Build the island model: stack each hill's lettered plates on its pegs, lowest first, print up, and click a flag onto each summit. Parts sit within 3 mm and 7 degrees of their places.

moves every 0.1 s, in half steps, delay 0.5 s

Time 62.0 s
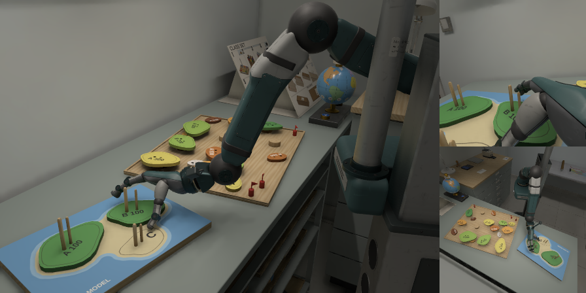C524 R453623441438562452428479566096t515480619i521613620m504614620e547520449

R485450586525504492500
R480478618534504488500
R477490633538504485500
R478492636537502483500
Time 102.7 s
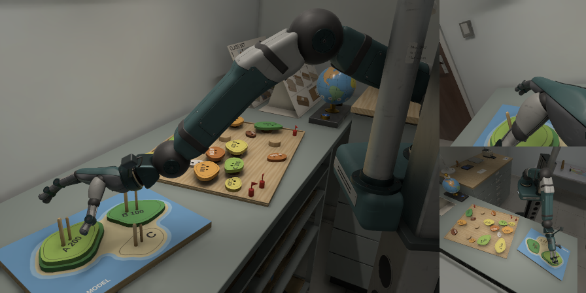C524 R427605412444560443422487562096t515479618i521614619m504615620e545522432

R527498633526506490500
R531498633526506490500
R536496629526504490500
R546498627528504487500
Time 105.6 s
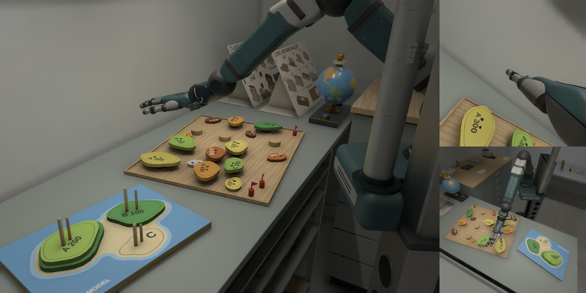C524 R463602519468594510421468552036t567597578i527642599m504653603e564504470

Rt479475492i500486497
Rt491490497i500498500m500498493
Rt496498498i500498500m500499494
R489510505t498498498i501496499
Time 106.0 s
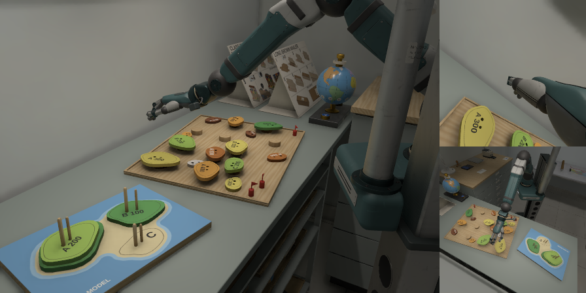C524 R463602519468594510421468552000t552582589i517592628m504584623e564504470

R467530516t498498499i500497499
R444552525t499498498i500498499
R429566531
R436570527
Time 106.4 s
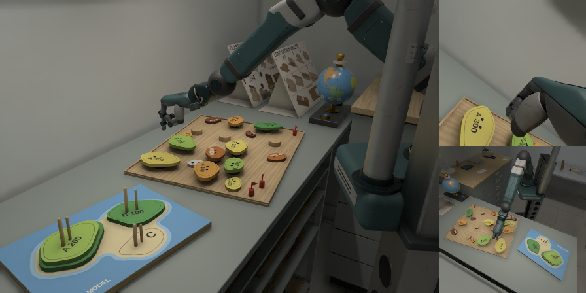C524 R463602519468594510421468552000t523546582i517552626m506544579e564504470

R457568518500500502500
R481562506i500502501
R497552495502498501500
R500538482
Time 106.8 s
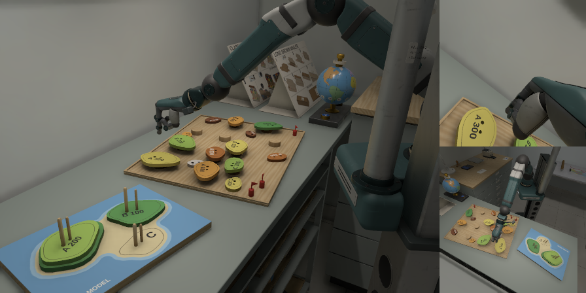C524 R457607522469594510421468552000t521544581i517548624m506543574e559511473

R495518468500496502500
R492504457500494500500
R493500452500492500500
R497498451500494500500
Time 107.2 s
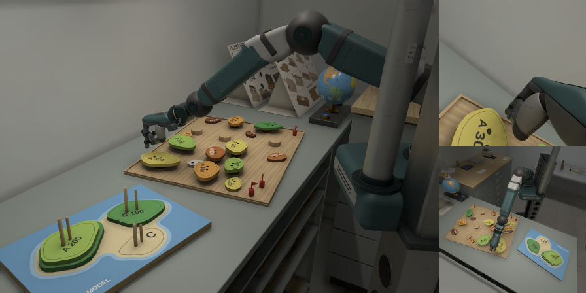C524 R448621526469594510420468552000t521544580i518546624m506543574e551527476

R503500452500494500500
R506498454500494500500
R508500455500494500500
R505498468500496500500
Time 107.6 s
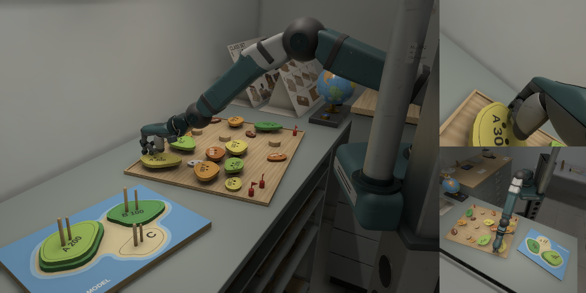C524 R447626520468594509419468549000t521544580i518548624m506543574e549529475

hold
hold
R500500498
hold
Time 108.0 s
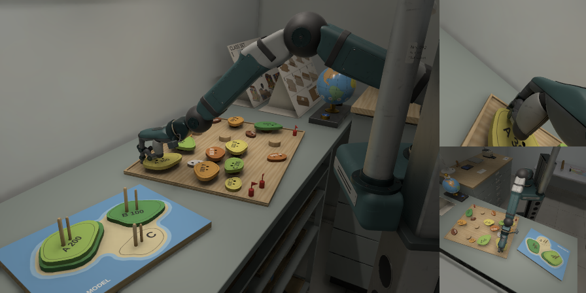C524 R447626510467594508417467545000t521544580i518548624m506543574e549526471

hold
R503476503500500498500
R510450506497502495500
R525430519491506486500
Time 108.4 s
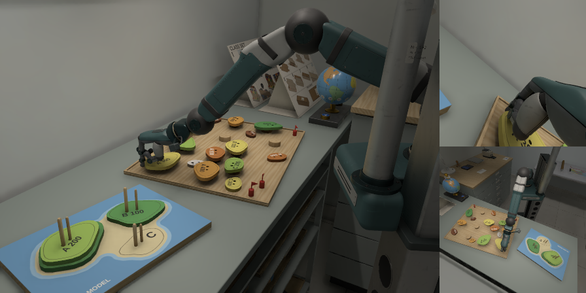C524 R448626507467594507416467544000t521544580i518548624m506543574e549524469

R542426531486510476500
R550424540483512473500
R550430540483512473500
R543444533484510477500
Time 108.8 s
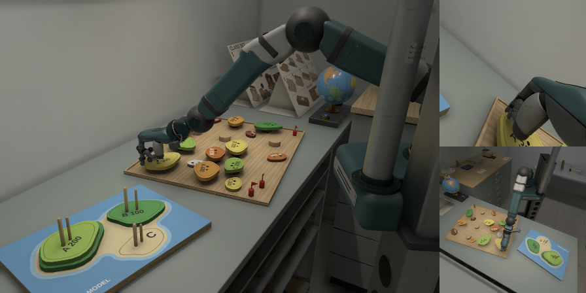C524 R448623507468594507416468544000t521544580i518548624m506543574e550523469

R533460525487508480500
R518478514
hold
hold
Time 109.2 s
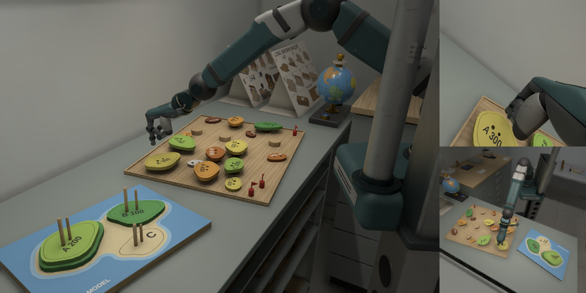C524 R457609512483599500416486552000t521544580i518548624m506543574e557512469

R500500502500500500500
Ri499501500
Rt498500510i498513503m500501505
Rt496487532i498541503m499513524
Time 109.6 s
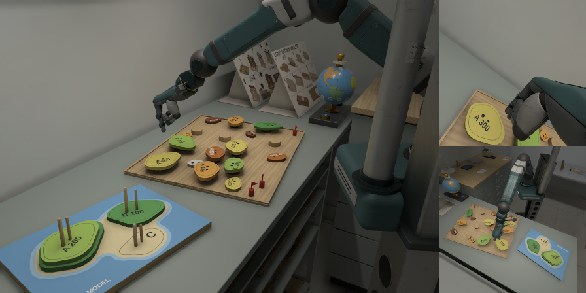C524 R463602516494600493417499556000t521544580i518548624m506543574e561508471

Rt497459541i498569492m498546540
Rt496430522i503566483m498577529
Rt496432498i505548479m499575509
Rt497457486
Rt499482487i503509492
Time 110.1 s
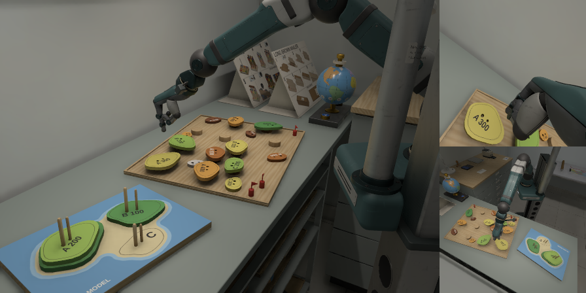C524 R463602517494600493417499556000t521544585i517552626m506544577e561508471

Ri502503497
Rt501497497
Rt500503504i500493506m500493506
Rt500512510i500488510m500487510
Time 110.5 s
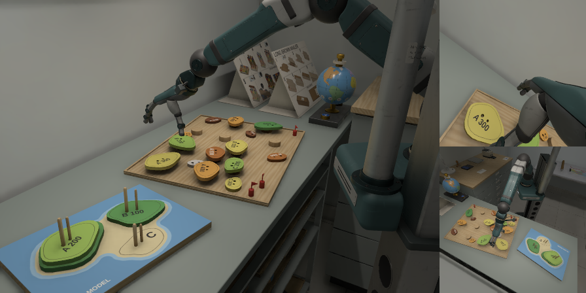C524 R463602517494600493417499556096t515476616i519624612m504621613e561508471

Ri500487510m500487510
Rt500510507i500487509m500487509
Rt500506503i500487508m500488507
Rt500504502i500494503m500494503
Rt500504502i500494503m500494503
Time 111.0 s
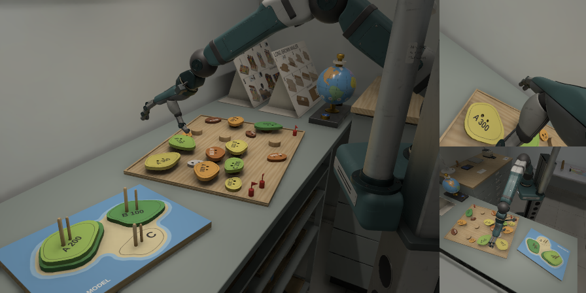C524 R463602517494600493417499556096t515465607i521629608m504629610e561508471

Rt500505503
Rt500507504
Rt500499499i500497501m500499500
Rt500501500i500499500
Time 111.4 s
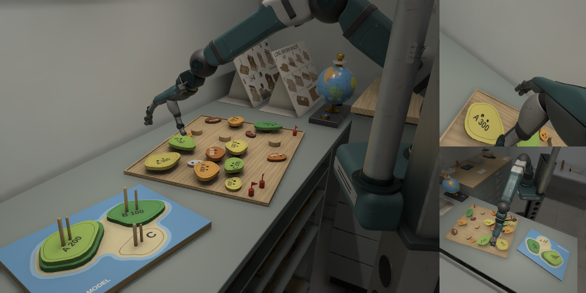C524 R463602517494600493417499556096t515477617i521613621m504613622e561508471

Rt500502500i500499500m500499500
Rt500507503i500497501m500498501
Rt500511503i500494502m500496501
Rt500511503i500493502
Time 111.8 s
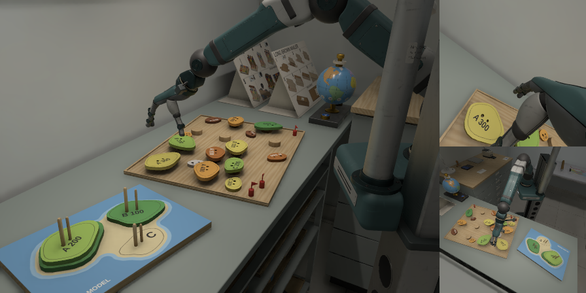C524 R463602517494600493417499556096t515483621i521607624m504607625e561508471

Rt500498500i500503500m500502500
Ri500506498
hold
hold
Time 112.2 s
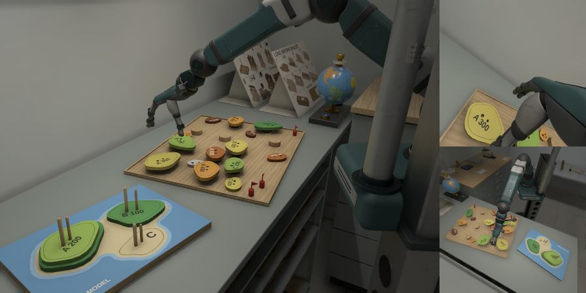C524 R463602517494600493417499556096t515486621i521605624m504606625e561508471

hold
R493524487500496500500
R488550474501492498500
R487566472501492498500
